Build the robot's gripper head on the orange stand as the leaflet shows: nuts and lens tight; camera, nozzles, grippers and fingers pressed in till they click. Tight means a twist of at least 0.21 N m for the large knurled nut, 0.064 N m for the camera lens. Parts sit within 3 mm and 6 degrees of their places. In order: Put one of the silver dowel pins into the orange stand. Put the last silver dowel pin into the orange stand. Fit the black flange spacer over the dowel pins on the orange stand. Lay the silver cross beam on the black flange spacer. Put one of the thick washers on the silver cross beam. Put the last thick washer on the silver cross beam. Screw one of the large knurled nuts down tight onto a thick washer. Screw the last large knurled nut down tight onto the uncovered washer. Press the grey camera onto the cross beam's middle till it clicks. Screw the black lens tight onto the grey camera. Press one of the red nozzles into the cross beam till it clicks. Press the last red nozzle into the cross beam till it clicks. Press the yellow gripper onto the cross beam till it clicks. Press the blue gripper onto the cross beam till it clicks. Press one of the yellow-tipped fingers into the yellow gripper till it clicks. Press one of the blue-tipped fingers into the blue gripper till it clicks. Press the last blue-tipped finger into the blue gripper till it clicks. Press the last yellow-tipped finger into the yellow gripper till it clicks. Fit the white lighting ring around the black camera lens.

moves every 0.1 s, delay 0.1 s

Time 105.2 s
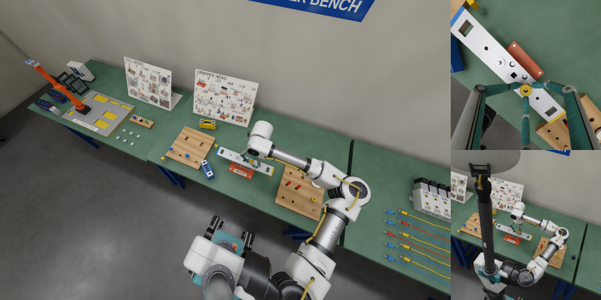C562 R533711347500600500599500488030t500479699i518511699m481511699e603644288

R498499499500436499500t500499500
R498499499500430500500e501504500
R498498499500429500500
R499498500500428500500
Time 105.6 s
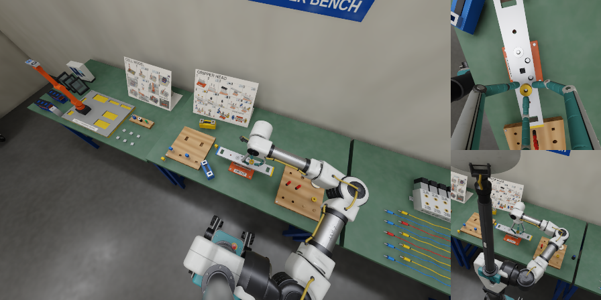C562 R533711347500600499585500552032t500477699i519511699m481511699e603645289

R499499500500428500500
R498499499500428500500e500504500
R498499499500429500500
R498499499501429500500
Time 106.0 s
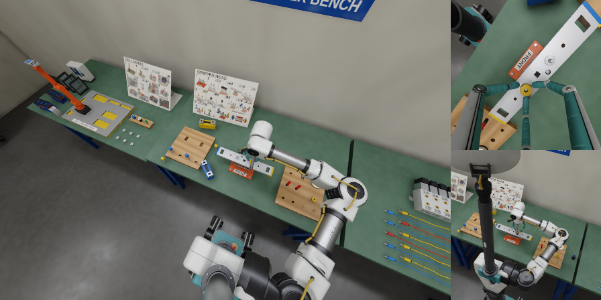C562 R533711347500600500513500599032t500477699i519511699m481511699e603647288

R499500500500429500500
R499499500500428500500e500504500
R499499500500428499500
R498499499500428500500
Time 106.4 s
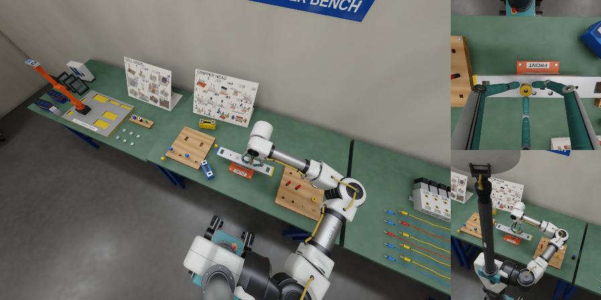C562 R533711347500600500432500573032t500477699i519511699m481511699e603649289

R499499499500429500500
R499499500500429500500e502503499
R499499500501429500500
R498499499501428500500
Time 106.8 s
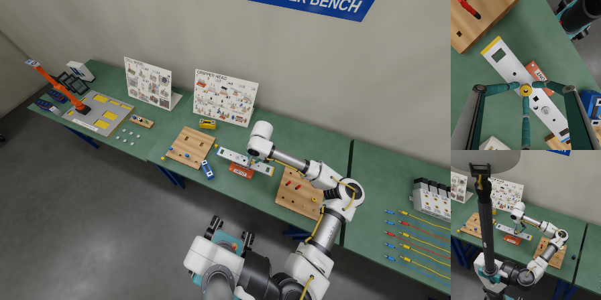C562 R533711347499600500400499493032t500477699i519511699m481511699e603650289

R499499499500428499500
R499499499500428499500e500502500
R499499500500429499500
R499499500500429500500
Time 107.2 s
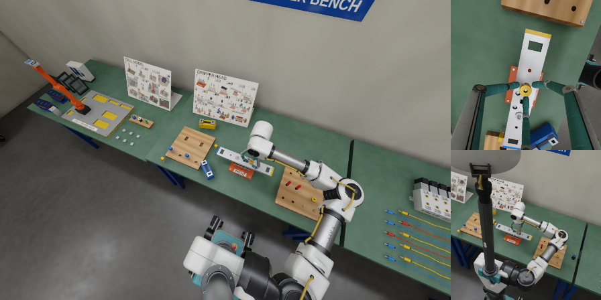C562 R533711347500600500443500418032t500477699i519511699m481511699e603651289

R498499499500429500500
R498499499500428500500e501502499
R498499499500428500500
R499499500500432500500t500502500i498499500m502499500
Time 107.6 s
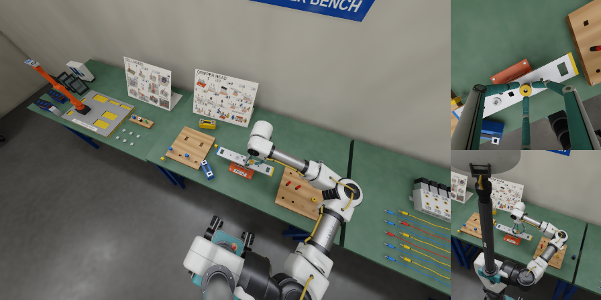C562 R533711347500600499527500404032t500477699i519511699m481511699e603652289

R499499500500453500500t500504500i496498500m504498500
Rt500504500m504498500
Rt500504500i497498500m504498500
Rt500501500i499500500m501499500
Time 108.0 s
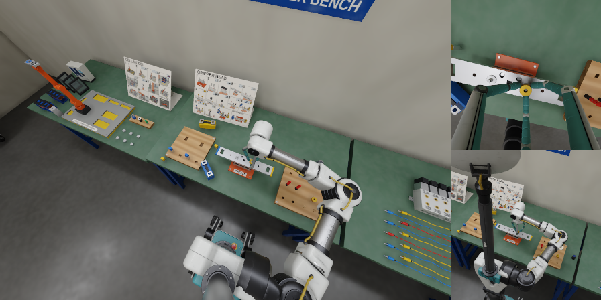C562 R533711347500600499578500438026t500480699i517510699m483510699e602652289

Rt500507498i491494497m509494497
Rt500515495i482489493m518489493
Rt500519493i476486490m524486490
hold
Rm523487490
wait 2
R499499499500524500500
R499499499500549500500e502497498
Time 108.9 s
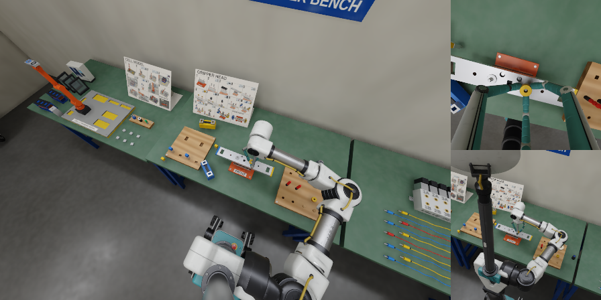C562 R533711347500600499579500438022t500483699i515509699m485509699e602652289

R499499499500567500500
R499499499500571500500
R499499499500572500500
R499499499500573500500e503497498
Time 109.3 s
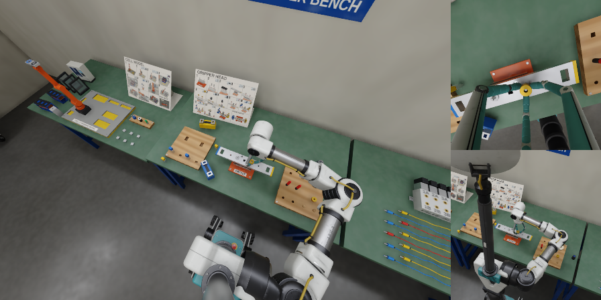C562 R533711347499600500521500402022t500482699i515508699m486509699e603652289

R499499499500573499500
R499499499500573499500
R499499499500572500500
R499499499500572500500
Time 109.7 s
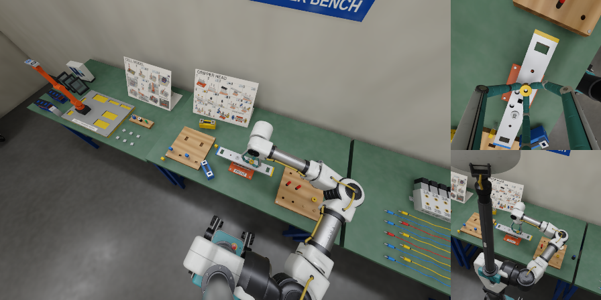C562 R533711347500600500437500423022t500483699i515508699m485509699e603650288

R499499499500573500500e501496499
R499499499500573500500
R499499499500573500500
R499499499500572500500
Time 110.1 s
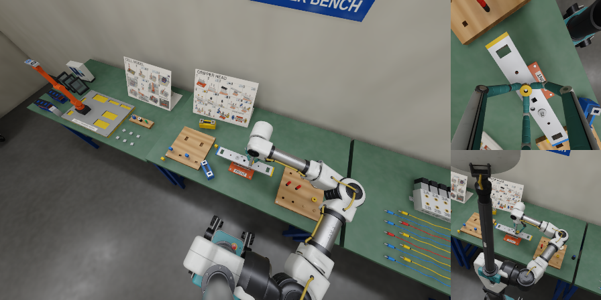C562 R533711347500600500400500501022t500483699i515509699m485510699e603649288

R498499499500572500500e500496500
R498499499500573500500
R499499499500573500500
R499499499500573500500i476487490m522485490
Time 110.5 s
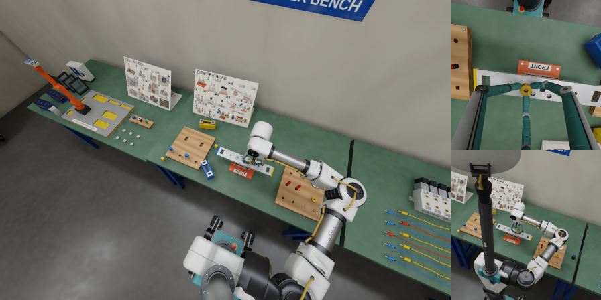C562 R533711347500600501438500579022t500483698i515509699m485510699e603648288

R499499500500572500500e501497499
R499499500500572500500
R499499499500572500500
R499499499500573500500e499495500
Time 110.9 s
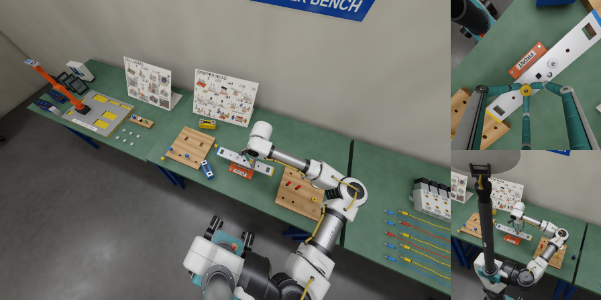C562 R533711347500600500523500597022t500483698i515509699m486509699e603647288

R499499499500573500500
R499499499500572500500
R499499499500570500500e501495499
R499499499500565500500
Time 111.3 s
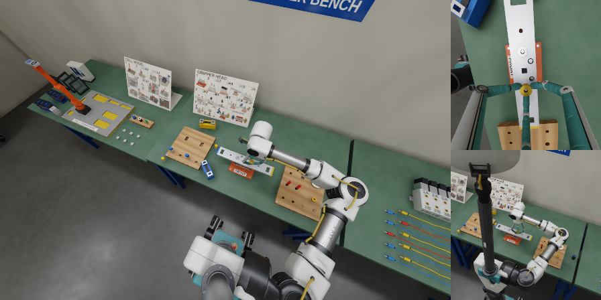C562 R533712347500600500590500543022t500483698i515509699m486509699e603646288

R499499499500545500500t500517494i475488489
hold
hold
hold
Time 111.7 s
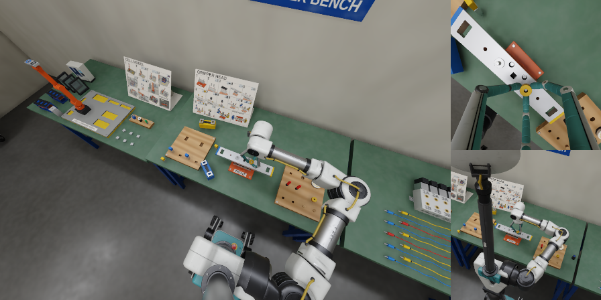C562 R533711347500600500599500484022t500482699i515509699m485509699e603644288

hold
Rt500509498i487494496m511493496
Rt500501500i500500501m500500501
Rt500499500i501500500m499500500
Rt500499500i501501500m499501500
Rt500498499i501501499m498501499
R498499500
hold
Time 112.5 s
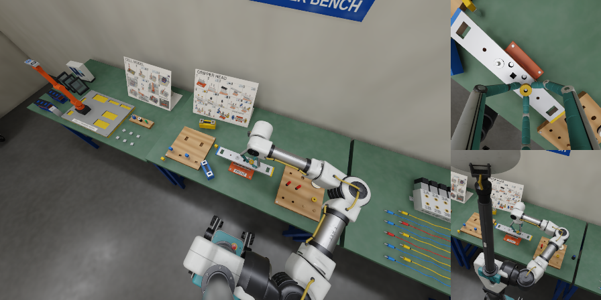C562 R533711347500600499599500483028t500479699i518510699m483510699e603644288

Rt500501500
R499499499500487500500t500500501i501501501m499501501
R499499499500464500500t500499501m498501501
R499499499500443500500t500498501i502501501
R498499500500432500500i501500500m499500500e500504500
